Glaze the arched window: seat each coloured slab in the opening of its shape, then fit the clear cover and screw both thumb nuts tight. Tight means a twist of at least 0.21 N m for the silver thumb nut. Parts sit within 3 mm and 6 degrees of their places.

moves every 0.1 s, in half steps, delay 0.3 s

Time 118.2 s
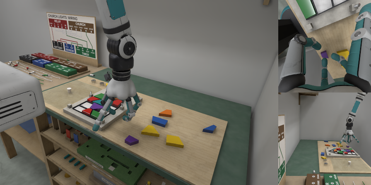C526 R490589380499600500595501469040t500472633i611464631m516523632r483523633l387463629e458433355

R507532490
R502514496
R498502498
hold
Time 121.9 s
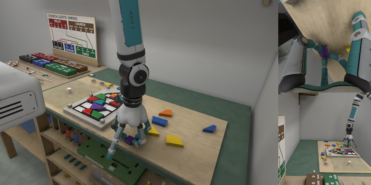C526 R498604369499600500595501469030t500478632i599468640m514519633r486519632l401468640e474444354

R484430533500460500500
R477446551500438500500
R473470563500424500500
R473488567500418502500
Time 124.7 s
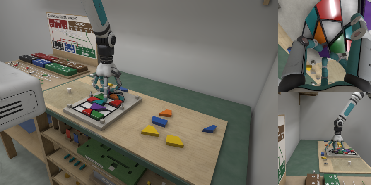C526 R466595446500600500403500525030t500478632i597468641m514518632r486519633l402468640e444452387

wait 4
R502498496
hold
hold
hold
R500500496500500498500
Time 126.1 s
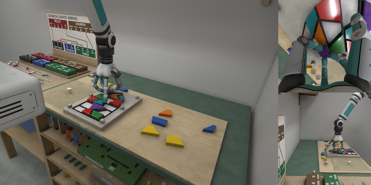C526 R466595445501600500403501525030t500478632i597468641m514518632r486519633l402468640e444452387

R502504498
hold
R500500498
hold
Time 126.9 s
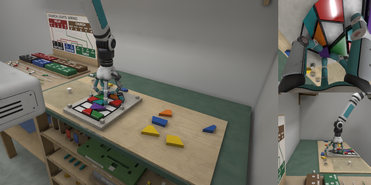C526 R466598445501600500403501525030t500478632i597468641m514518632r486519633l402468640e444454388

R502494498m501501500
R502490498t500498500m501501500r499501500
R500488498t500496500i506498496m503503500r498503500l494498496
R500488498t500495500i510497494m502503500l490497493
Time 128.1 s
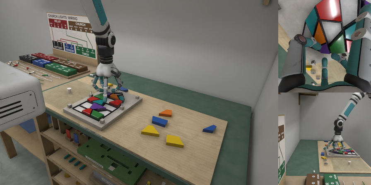C526 R466595445501600500403501525039t500472633i610464632m516522632r484522633l391465633e444451387

R502492496t500495501m503504501r497504501
R502482498500502498500t500492505m505507505r495507505
R506470504500512498500t500491508m505507508r494508508
R513464513500526500500t500491510m507509512r495507509
R526474529500548502500t500492508r494508509
R534488540500566502500m504505506
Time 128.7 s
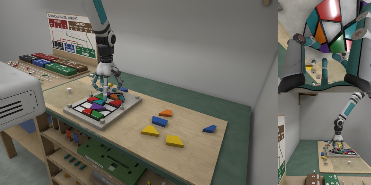C526 R466593445501600500403501526049t500467635i612464630m519526634r481526635l390464631e443450386

R540498544500576500500t500498502r498503503
R542500546500580500500m501501501
R540498546500580500500
R541498548502580500500t500498501
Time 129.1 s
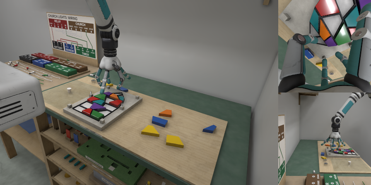C526 R470588450501600500414501550070t500458645i612464630m525535645r475535645l389464631e445451386

R541498548502580500500
R540500546502580500500
R538508544502576500500
R536520540500570500500
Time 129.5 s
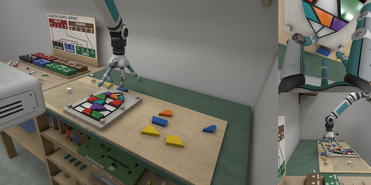C526 R480588462500600499463501593074t500456646i612464630m527536647r473537647l389464631e449460391

R526536529500550500500
R513544515502528500500
R504532504502512500500
R502512498
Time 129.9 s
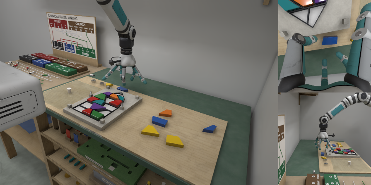C526 R488591472500600499519501598075t500454647i612464630m527536647r473537647l389464631e453472395

R502502496
hold
hold
hold
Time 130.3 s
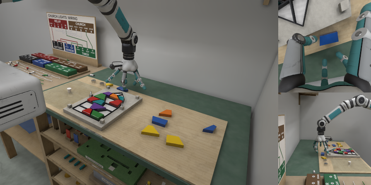C526 R490597475499600499532501595075t500455647i612464630m527536647r473537647l389464631e454479397

R498502498502500498500
R498508498
R498516498
R500518498
R500516498
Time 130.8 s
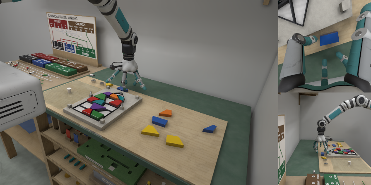C526 R490598475500600500532501595075t500455647i612464630m527536647r473537647l389464631e454479397

R500508498
R498502498
R498498500
R498498502
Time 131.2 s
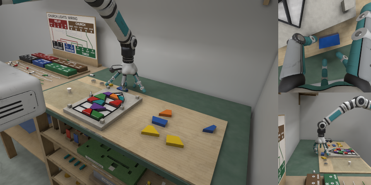C526 R489602475500600500532500595075t500455647i612464630m527536647r473537647l389464631e454482398

R498498504
R498498504
R496498502
R496498502
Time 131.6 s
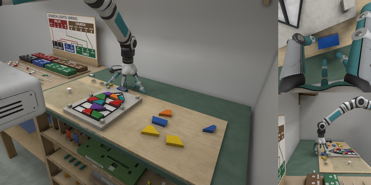C526 R489603476500600500532500595075t500455647i612464630m527536647r473537647l389464631e454482398

R498496504
R498496504
R498498502
hold
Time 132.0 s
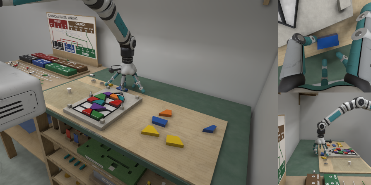C526 R488603477500600500532500595075t500454647i612464630m527536647r473537647l389464631e454483399

hold
R502496494
R504494492
R504486494
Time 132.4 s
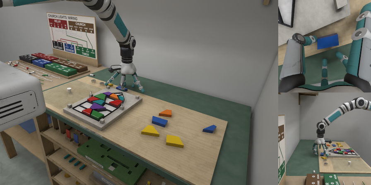C526 R488603478500600500532500595075t500454647i612464630m527536647r473537647l389464631e453484399

R502474498
R500460498
R498454496
R500454496
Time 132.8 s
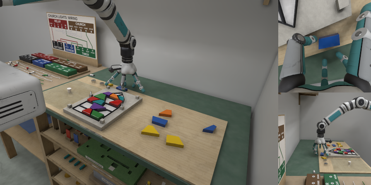C526 R488602477500600500532500595075t500454647i612464630m527536647r473537647l389464631e453483399

R500462498
R502476498
R500486496
R500492496
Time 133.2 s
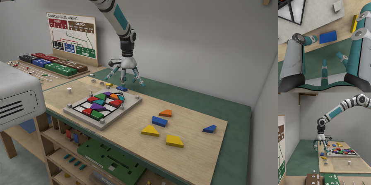C526 R488593477500600500532500595075t500454647i612464630m527536647r473537647l389464631e453477397

hold
hold
R496496504500506500500
R491496512500514500500
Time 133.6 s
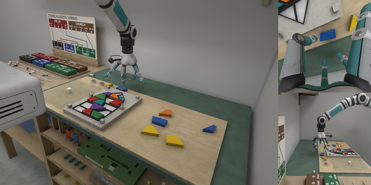C526 R488590477500600500532500595075t500454647i612464630m527536647r473537647l389464631e452475396

R476500535500536500500
R463508556500554500500
R463530550500548500500
R476544531500532500500
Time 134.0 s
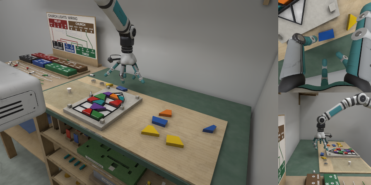C526 R487590479500600500537500593075t500454647i612464630m527536647r473537647l389464631e452476397

R491536512502516502500
R498516502
hold
R500500496
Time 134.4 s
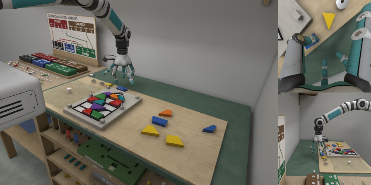C526 R480595489500600499565501576075t500454647i612464630m527536647r473537647l389464631e448489402

hold
hold
R500500496500500498500
R500506496
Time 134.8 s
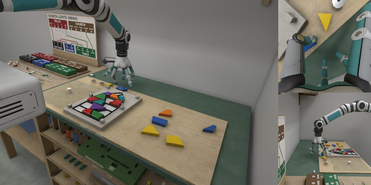C526 R480598490500600500566500575075t500454647i612464630m527536647r473537647l389464631e449491402

R500514496
R500518496
R500514496
R500508498
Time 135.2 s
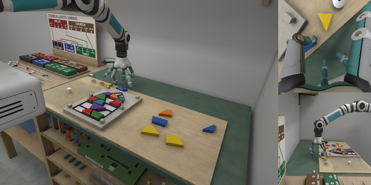C526 R480599490500600500566500575075t500454647i612464630m527536647r473537647l389464631e448492403

R504502496
hold
R506496494
R506496494
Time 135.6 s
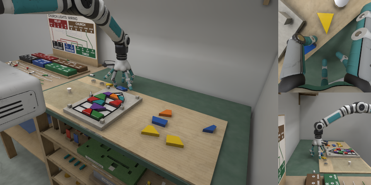C526 R480602489500600500566500575075t500454647i612464630m527536647r473537647l389464631e448495403

R506498494
R506498494
R506498494
R504496494
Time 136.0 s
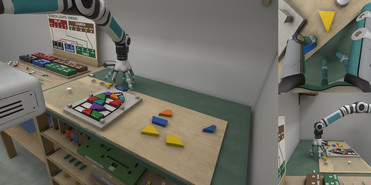C526 R481603489500600500566500575075t500454647i612464630m527536647r473537647l389464631e449494403

R504498492
R504498492
R504498494
hold
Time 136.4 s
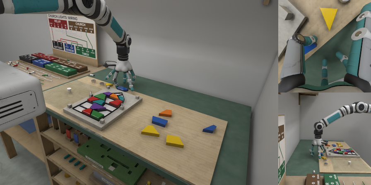C526 R482603488500600500566500575075t500454647i612464630m527536647r473537647l389464631e450494402

R498496498
R494494500
R496486500
R498476498
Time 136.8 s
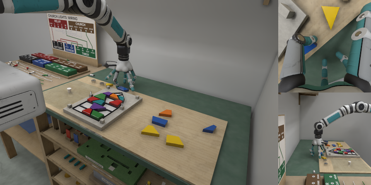C526 R483603488500600500566500575075t500454647i612464630m527536647r473537647l389464631e450493402

R500462496
R500450496
R502454496
R502462498
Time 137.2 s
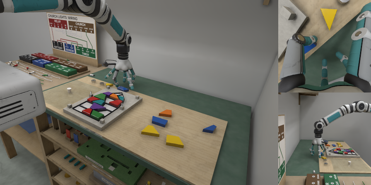C526 R482600488500600500566500575075t500454647i612464630m527536647r473537647l389464631e449492402

R500476498
R500484498
hold
R500496496
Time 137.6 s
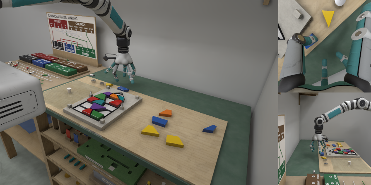C526 R482591488501600500566500575075t500454647i612464630m527536647r473537647l389464631e449485401

hold
hold
R499494490498500500500
R499492478492498500500
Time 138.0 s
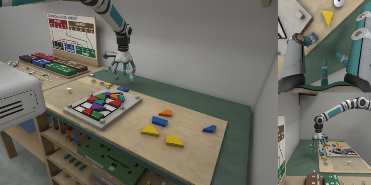C526 R482590488500600500566500575075t500454647i612464630m527536647r473537647l389464631e449484401

R497490446478490501500
R493492412464482502500
R490498392456480502500
R490506390454480500500
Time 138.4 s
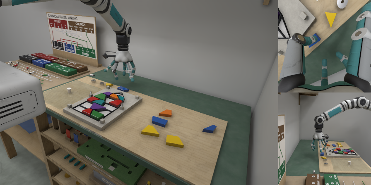C526 R482589485500600495565503576075t500454647i612464630m527536647r473537647l389464631e449483401

R494514418464484500500
R495522450478490499500
R499520474
R499510488496498500500
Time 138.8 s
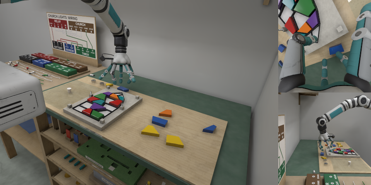C526 R480589463503594466554527580075t500454647i612464630m527536647r473537647l389464631e448480400

hold
hold
hold
R500504498
